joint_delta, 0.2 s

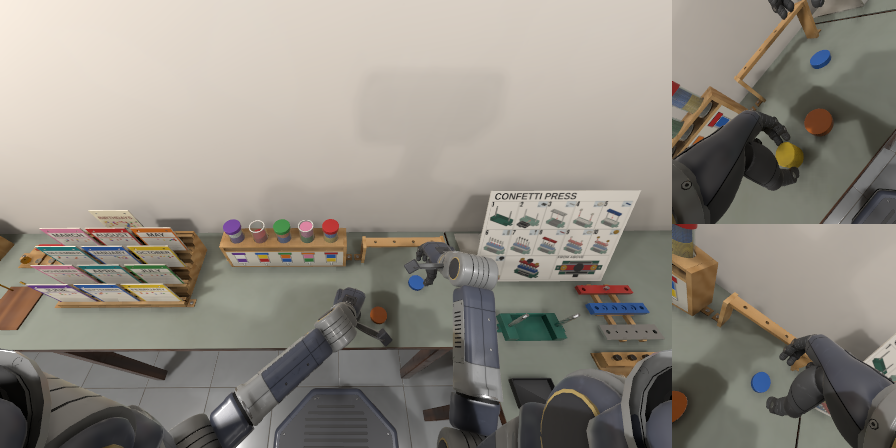R joints 22 -1 -11 104 5 -66 -9, 457 -246 934, 0 0 -100, 100 -4 0, 61, tips 15 9 124, 24 85 125, 6 84 125, -10 40 66, -21 39 59. L joints -16 0 -32 83 -22 -52 38, 369 -52 830, 0 0 -100, -94 33 0, 42, tips 15 -18 125, 24 -75 125, 6 -75 126, -10 -40 66, -21 -39 59. Torso joints 734. Base. Head 0 52. Camera 108 -1 1588, 61 0 -79, 0 -100 0

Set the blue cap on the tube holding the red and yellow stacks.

R500500500500500500500501t500500500i500500500m500499500r500500500l500500500 L500500500494497506505491t500495500i500505500m500506500r500500500l500500500 B500500500 E500500
